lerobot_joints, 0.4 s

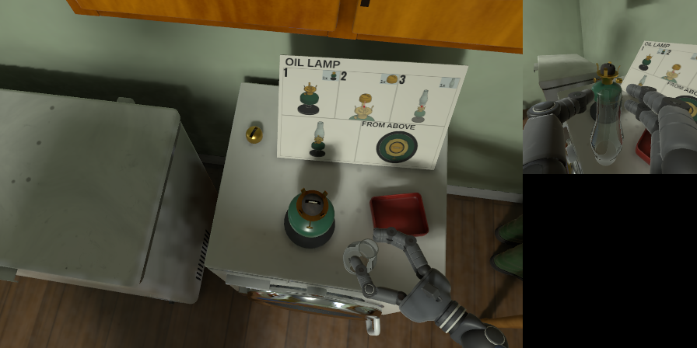R joints 44 76 -72 103 -1 35 152, 748 -356 185, 45 87 -19, 89 -46 0, 53, tips 0 -38 177, 15 37 178, -15 37 178. Torso joints 817. Camera 541 -243 1113, 31 16 -94, 30 -95 -6
{"j1.pos": 44.4, "j2.pos": 76.3, "j3.pos": -72.3, "j4.pos": 102.7, "j5.pos": -1.2, "j6.pos": 35.1, "j7.pos": 152.1, "grip.pos": 35, "thumb_x.pos": 0.0, "thumb_y.pos": -38.1, "thumb_z.pos": 176.6, "index_x.pos": 15.2, "index_y.pos": 36.9, "index_z.pos": 178.1, "middle_x.pos": -15.2, "middle_y.pos": 37.0, "middle_z.pos": 178.4, "t1.pos": 816.8}

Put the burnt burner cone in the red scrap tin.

{"j1.pos": 47.1, "j2.pos": 78.8, "j3.pos": -71.9, "j4.pos": 112.5, "j5.pos": 0.2, "j6.pos": 18.0, "j7.pos": 155.2, "grip.pos": 35, "thumb_x.pos": 0.0, "thumb_y.pos": -38.1, "thumb_z.pos": 176.6, "index_x.pos": 15.2, "index_y.pos": 37.1, "index_z.pos": 178.0, "middle_x.pos": -15.2, "middle_y.pos": 37.5, "middle_z.pos": 178.4, "t1.pos": 816.7}
